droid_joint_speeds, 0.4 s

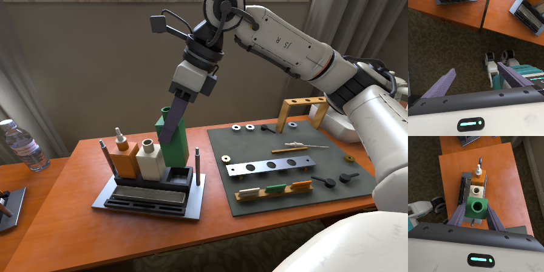R joints 93 54 -65 108 -78 90 10, 465 -168 192, 22 37 -90, 75 -66 -8, 52. L joints 6 137 33 100 -32 109 -147, 281 301 367, 0 0 -100, 0 -100 0, 128. Torso joints 210. Base. Head -34 37. Camera 142 -48 432, 66 -44 -61, -56 -83 0

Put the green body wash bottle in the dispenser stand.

[-0.14, 0.06, -0.09, 0.12, -0.12, -0.18, 0.00, 0.67, 0.00, 0.00, 0.00, -0.01, 0.00, 0.00, 0.00, 0.00, -0.002, 0.000, 0.000, 0.000, 0.00, 0.00]
